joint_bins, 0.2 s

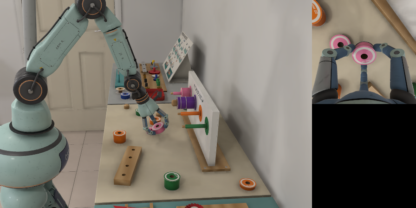R joints -13 28 126 14 -6 76, 476 111 58, 43 9 -90, 20 -98 0, 51, tips 0 -32 147, 29 17 147, -30 17 146. Torso joints 306. Base. Camera 349 -1236 729, 8 92 -38, 100 -8 1

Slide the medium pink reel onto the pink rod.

98 133 145 158 56 135 65 128 128 128 128 128 128 128 128 128 128 128 128 128
